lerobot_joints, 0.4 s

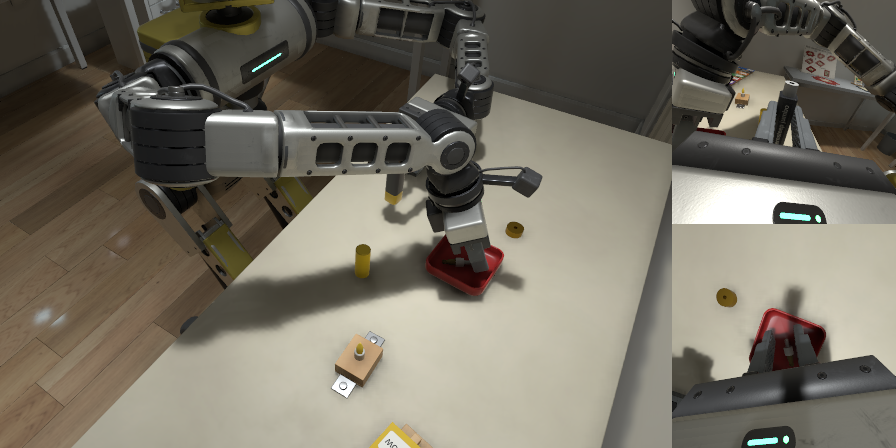R joints 117 24 -117 84 -72 58 -158, 563 -75 31, 33 20 -92, 54 -84 1, 27. L joints 79 40 -82 105 -12 31 -84, 412 -57 122, -8 -100 0, -100 8 0, 21. Torso joints 249. Base. Camera 667 -557 570, -41 55 -73, 81 59 -1
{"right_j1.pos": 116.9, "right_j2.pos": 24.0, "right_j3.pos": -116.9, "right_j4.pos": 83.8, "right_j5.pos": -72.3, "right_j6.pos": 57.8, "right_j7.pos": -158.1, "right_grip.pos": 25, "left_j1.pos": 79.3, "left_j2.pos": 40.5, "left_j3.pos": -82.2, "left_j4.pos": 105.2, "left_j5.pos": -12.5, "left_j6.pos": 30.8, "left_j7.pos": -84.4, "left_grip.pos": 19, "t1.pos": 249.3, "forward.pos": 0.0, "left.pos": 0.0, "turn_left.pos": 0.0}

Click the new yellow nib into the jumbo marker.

{"right_j1.pos": 118.6, "right_j2.pos": 24.8, "right_j3.pos": -115.4, "right_j4.pos": 83.2, "right_j5.pos": -70.8, "right_j6.pos": 60.6, "right_j7.pos": -159.5, "right_grip.pos": 25, "left_j1.pos": 79.3, "left_j2.pos": 40.4, "left_j3.pos": -82.2, "left_j4.pos": 105.2, "left_j5.pos": -12.5, "left_j6.pos": 30.8, "left_j7.pos": -84.4, "left_grip.pos": 1, "t1.pos": 249.3, "forward.pos": -0.3, "left.pos": 0.0, "turn_left.pos": 0.0}
